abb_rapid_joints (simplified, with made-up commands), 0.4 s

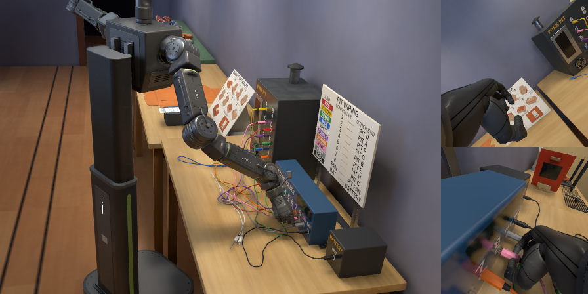R joints -31 41 17 72 11 -45 128, 221 -663 36, 46 -9 -89, -48 -87 -16, 2, tips 15 28 90, 16 47 91, 6 38 53, -8 36 46, -19 35 42. L joints 24 107 -53 135 22 -6 63, 399 299 354, 29 -17 -94, -81 47 -34, 13, tips 14 -22 90, 14 -58 92, 5 -37 62, -8 -34 55, -18 -33 50. Torso joints 931. Base. Camera -1004 -1519 994, 64 65 -42, 73 -68 5
T_ROB_R: MoveAbsJ [-31.0,41.4,17.3,71.8,10.7,-44.5,128.0], v10, fine, tool0;
T_ROB_R: g_MoveTo 1.8;
T_ROB_R: Set_thumb [14.8,28.0,89.5];
T_ROB_R: Set_index [15.7,47.1,91.0];
T_ROB_R: Set_middle [5.5,37.8,52.5];
T_ROB_R: Set_ring [-8.4,36.2,46.4];
T_ROB_R: Set_little [-18.7,34.8,42.2];
T_ROB_L: MoveAbsJ [24.4,106.7,-53.1,135.2,21.5,-6.5,63.1], v10, fine, tool0;
T_ROB_L: g_MoveTo 13.1;
T_ROB_L: Set_thumb [14.3,-21.5,90.5];
T_ROB_L: Set_index [14.3,-57.6,91.6];
T_ROB_L: Set_middle [5.4,-36.7,62.2];
T_ROB_L: Set_ring [-8.0,-34.0,55.1];
T_ROB_L: Set_little [-17.8,-32.9,50.3];
Set_torso [930.5];
Set_base [0.0,0.0,0.0];

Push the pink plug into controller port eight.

T_ROB_R: MoveAbsJ [-28.8,40.5,16.8,70.8,5.8,-45.7,129.1], v30, fine, tool0;
T_ROB_R: g_MoveTo 0.0;
T_ROB_R: Set_thumb [18.1,43.1,82.3];
T_ROB_R: Set_index [18.4,33.4,82.3];
T_ROB_R: Set_middle [5.5,38.0,53.2];
T_ROB_R: Set_ring [-8.5,36.4,46.3];
T_ROB_R: Set_little [-18.4,34.8,42.1];
T_ROB_L: MoveAbsJ [24.1,106.6,-52.8,135.2,21.6,-6.6,63.0], v10, fine, tool0;
T_ROB_L: g_MoveTo 13.4;
T_ROB_L: Set_thumb [14.4,-21.4,90.5];
T_ROB_L: Set_index [14.3,-57.9,91.6];
T_ROB_L: Set_middle [5.4,-36.4,62.0];
T_ROB_L: Set_ring [-8.0,-33.9,54.8];
T_ROB_L: Set_little [-17.7,-33.0,50.3];
Set_base [0.1,-0.1,0.0];
